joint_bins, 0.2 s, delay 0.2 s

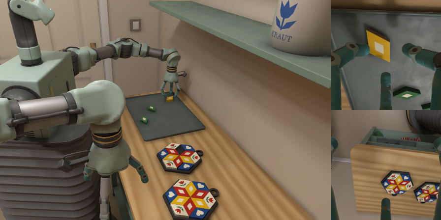R joints -16 119 27 120 -92 99 99, 355 -371 285, 0 0 -100, 0 100 0, 142, tips 0 -82 147, 71 41 147, -71 41 147. L joints 87 63 -101 57 -111 93 -70, 501 592 57, 0 0 -100, 82 -58 0, 55, tips 0 36 146, 31 -18 146, -31 -18 146. Torso joints 394. Base. Camera 468 -773 749, 0 86 -51, 100 2 4

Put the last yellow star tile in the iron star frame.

128 128 128 128 128 128 128 255 128 128 128 128 128 128 128 128 128 128 128 128 128 128 128 128 100 128 128 128 128 128 128 128 128 128 128 128 128 128
